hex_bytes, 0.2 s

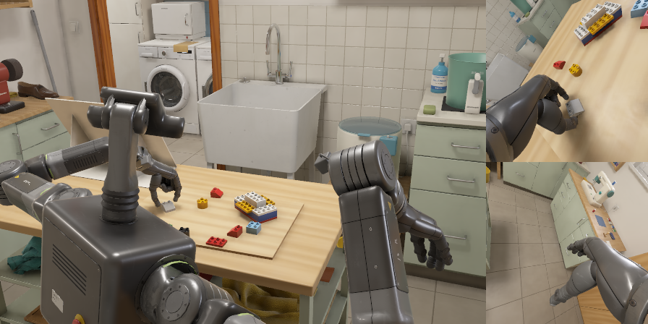R 234 455 687, 0 100 0, 87 0 49, 96, tips 15 -12 123, 21 106 124, 4 106 125, -13 107 122, -28 104 102. L -243 649 1367, 0 100 0, -83 0 -56, 26, tips 15 -18 124, 15 -75 125, 6 -43 74, -10 -40 66, -22 -39 59. Base. Camera 687, -1 36 93, 100 3 0

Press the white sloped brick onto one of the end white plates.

8008008008008008000008008008008008008008008008008008008008008008008047FE833800800800CCF7FE7BE800801841800800800800800800800800800800800800800
